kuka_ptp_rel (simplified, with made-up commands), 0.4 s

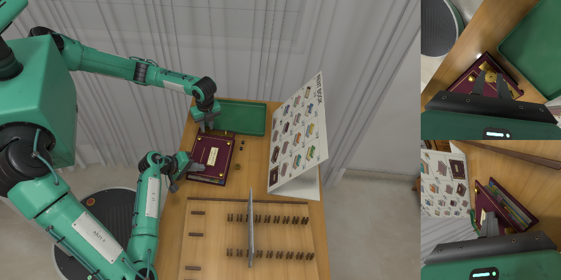R joints 37 40 -77 125 -9 -76 -14, 522 -110 65, 81 11 -57, -57 -8 -82, 0. L joints 49 18 -54 93 50 -107 157, 586 68 80, 1 -1 -100, 98 19 1, 25. Torso joints 672. Base. Camera 436 -737 1014, 12 61 -78, 97 -23 -3

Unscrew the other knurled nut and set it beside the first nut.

L: PTP_REL {A1 1.71, A2 -0.34, A3 1.38, A4 1.29, A5 1.49, A6 -3.03, A7 0.43}
L: GRIP(0.0)
